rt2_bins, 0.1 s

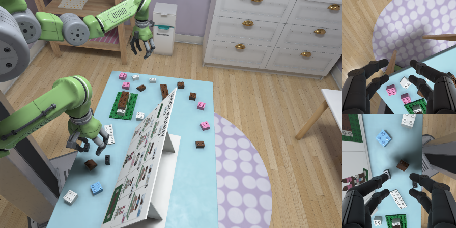R 165 -184 822, 0 0 -100, -83 56 0, 42, tips 19 -29 146, 18 29 147, -18 29 146, -18 -29 146. L 518 284 812, 0 0 -100, 52 -85 0, 42, tips 18 29 146, 18 -29 146, -18 -29 146, -18 29 147. Base. Camera 186 -670 1498, 32 58 -75, 91 -42 7

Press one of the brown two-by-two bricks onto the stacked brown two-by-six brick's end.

0 128 129 128 128 128 128 171 128 128 128 128 128 128 128 128 128 128 128 128 128 129 128 128 128 128 170 128 128 128 128 128 128 128 128 128 128 128 128 124 119 117
